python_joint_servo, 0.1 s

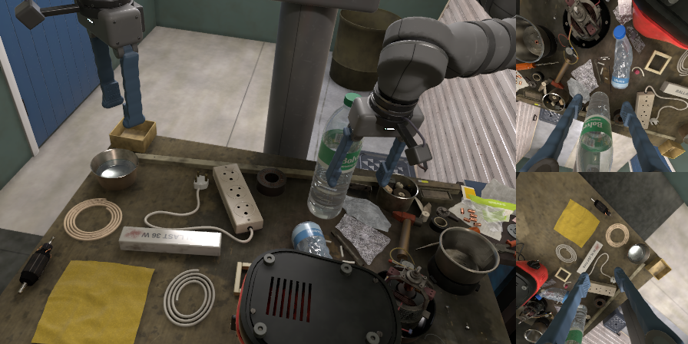R joints 91 46 -86 89 130 -117 123, 578 -281 298, -2 0 -100, -65 -76 1, 50. L joints 74 28 -79 86 125 -118 109, 535 115 192, -16 -4 -99, 21 -98 0, 78. Camera 1093 -38 648, -76 -3 -65, -12 99 9
right.servo_j([1.583, 0.803, -1.503, 1.549, 2.270, -2.040, 2.143])
right.gripper.move(0.050)
left.servo_j([1.299, 0.489, -1.381, 1.508, 2.174, -2.053, 1.908])
left.gripper.move(0.078)

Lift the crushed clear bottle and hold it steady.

right.servo_j([1.604, 0.743, -1.551, 1.460, 2.362, -2.063, 2.244])
left.servo_j([1.224, 0.373, -1.368, 1.312, 2.108, -1.990, 1.907])
